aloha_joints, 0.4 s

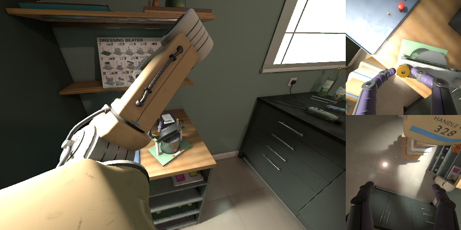R joints 169 19 -118 104 -84 71 68, 256 -203 425, 0 0 -100, 0 100 0, 126, tips 0 -74 146, 0 74 147. L joints 130 9 103 118 54 25 -12, 227 543 169, 0 0 -100, 88 48 0, 33, tips 0 25 146, 0 -25 147. Torso joints 535. Base. Head 61 31. Camera 62 80 568, 42 75 -52, 87 -49 0
[2.267, 0.149, 1.797, 2.063, 0.948, 0.432, -0.202, 0.26, 0.000, 0.025, 0.146, 0.000, -0.025, 0.147, 2.958, 0.333, -2.059, 1.810, -1.466, 1.239, 1.195, 1.00, 0.000, -0.074, 0.146, 0.000, 0.074, 0.147, 0.535, 0.000, 0.000, 0.000, 1.060, 0.543]

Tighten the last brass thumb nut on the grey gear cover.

[2.335, 0.163, 1.864, 2.062, 0.837, 0.461, 0.663, 0.20, 0.000, 0.021, 0.146, 0.000, -0.020, 0.146, 2.959, 0.332, -2.060, 1.808, -1.467, 1.241, 1.192, 1.00, 0.000, -0.074, 0.146, 0.000, 0.074, 0.147, 0.535, 0.000, 0.000, 0.000, 1.060, 0.540]
